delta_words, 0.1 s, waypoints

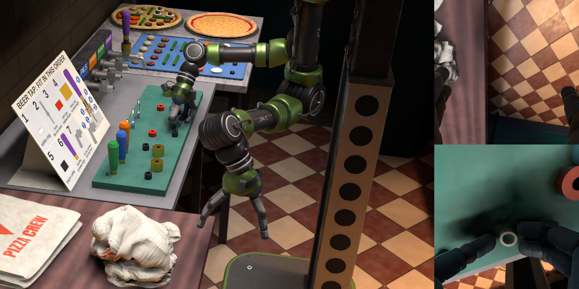R -60 994 1856, -1 100 -3, 47 3 88, 22, tips 0 -20 129, 12 19 130, -12 19 130. L 90 891 1179, -12 98 -15, 99 10 -13, 126, tips 0 75 145, 12 -74 147, -12 -74 147. Base. Camera 994, 3 50 87, 100 -6 0

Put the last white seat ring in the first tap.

R down 2 tipaway 1 tipright 1 close 5t500504500i500495500m500495500 L left 1 tipaway 0
